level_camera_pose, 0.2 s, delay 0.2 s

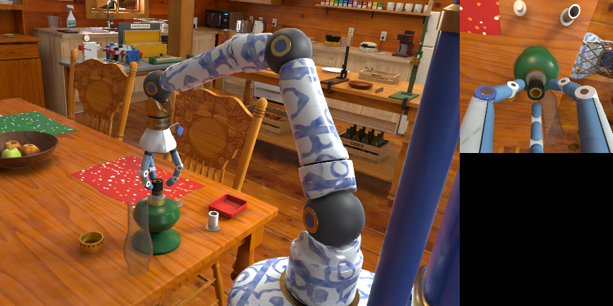R -154 465 945, 0 100 0, 52 0 -85, 46, tips 0 -30 146, 27 16 146, -27 16 146. Base. Camera 654, 3 37 93, 100 -8 0
R462616486500600500552500415046t500500500i500500500m500500500 B500500500

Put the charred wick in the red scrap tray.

R462619486500600500552500415029t500508500i493496500m507495500
